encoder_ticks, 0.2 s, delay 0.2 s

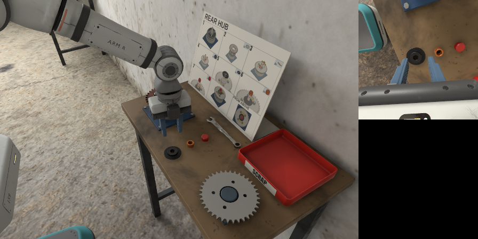R joints 5 39 87 0 54 -92, 660 -50 83, 0 0 -100, 100 -5 0, 38. Torso joints 483. Base. Camera 498 -594 605, 25 72 -65, 93 -36 -4
2102,2489,3037,2050,2668,999,38,483,0,0,2048

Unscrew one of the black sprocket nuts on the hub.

2023,2512,2917,2047,2768,1550,20,483,0,0,2048
